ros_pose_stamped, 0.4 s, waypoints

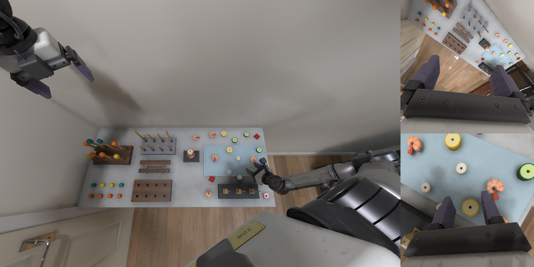R 158 -346 75, 66 6 -74, 9 -100 0, 50. L 593 133 637, 0 0 -100, 0 -100 0, 94. Base. Head -30 69. Camera 208 -28 926, 31 -18 -93, -50 -86 0
right_pose: {position: {x: 0.1575, y: -0.3464, z: 0.0746}, orientation: {x: -0.933, y: -0.042, z: -0.357, w: 0.016}}
right_gripper: {position: 0.0498}
left_pose: {position: {x: 0.5929, y: 0.1335, z: 0.6374}, orientation: {x: 1.000, y: 0.000, z: 0.000, w: 0.000}}
left_gripper: {position: 0.0940}
base: {forward: 0.0000, left: 0.0000, turn_left: 0.000}
head: {pan: -0.526, tilt: 1.200}

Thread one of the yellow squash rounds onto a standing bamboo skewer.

right_pose: {position: {x: 0.1580, y: -0.3461, z: 0.0505}, orientation: {x: -0.933, y: -0.042, z: -0.357, w: 0.015}}
left_pose: {position: {x: 0.5928, y: 0.1337, z: 0.6368}, orientation: {x: 1.000, y: 0.000, z: 0.000, w: 0.000}}
base: {forward: -0.0002, left: 0.0001, turn_left: 0.000}
